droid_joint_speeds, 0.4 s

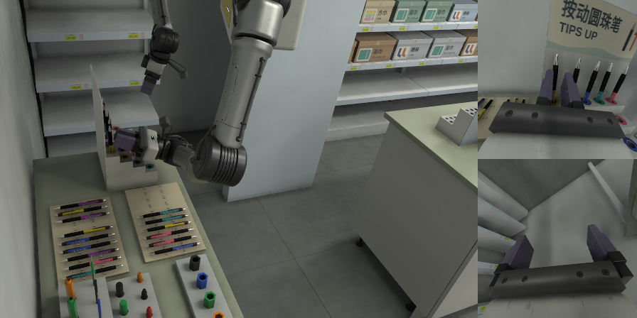R joints 64 48 -125 128 19 -71 114, 303 -221 143, 31 -4 -95, 13 99 0, 94. L joints 14 34 -83 95 -92 -90 -62, 369 170 174, 94 9 34, 9 -100 0, 17. Torso joints 566. Base. Camera 249 1186 871, -17 -79 -59, -98 12 12

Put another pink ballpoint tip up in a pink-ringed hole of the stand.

[0.00, 0.00, 0.00, 0.00, 0.00, 0.00, 0.00, 0.00, -0.07, 0.29, 0.04, 0.26, 0.40, 0.16, 0.06, 0.82, 0.000, 0.000, 0.000, 0.000]
